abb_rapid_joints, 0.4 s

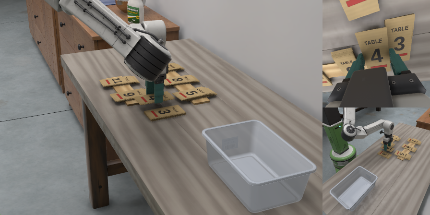R joints 60 63 -121 133 50 -88 81, 665 46 844, 0 0 -100, 0 -100 0, 66. Torso joints 486. Base. Camera 113 -1283 1498, 36 82 -44, 92 -40 0
MoveAbsJ [59.9,63.4,-120.6,132.5,50.4,-88.2,80.8], vmax, fine, tool0;
g_MoveTo 65.6;
Set_torso [485.6];
Set_base [0.0,0.0,0.0];

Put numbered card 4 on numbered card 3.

MoveAbsJ [67.6,66.3,-122.4,130.5,51.1,-83.6,72.3], vmax, fine, tool0;
g_MoveTo 63.6;
Set_base [0.0,-0.1,0.0];
